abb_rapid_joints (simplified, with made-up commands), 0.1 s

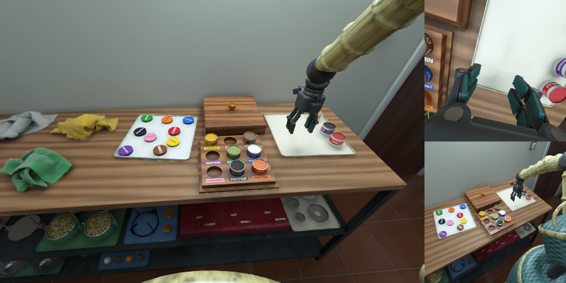R joints 145 11 -4 100 -9 -45 -8, 756 -341 923, 0 0 -100, 10 -100 0, 67. Torso joints 526. Base. Head 1 41. Camera 135 1 1382, 75 2 -66, 2 -100 0
MoveAbsJ [145.0,10.8,-3.5,99.7,-9.4,-44.9,-7.9], v10, fine, tool0;
g_MoveTo 67.2;
Set_torso [525.5];
Set_base [0.0,0.0,0.0];
Set_head [1.2,41.2];

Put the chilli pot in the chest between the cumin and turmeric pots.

MoveAbsJ [144.5,14.0,-6.0,97.7,-11.1,-45.7,-10.8], v300, fine, tool0;
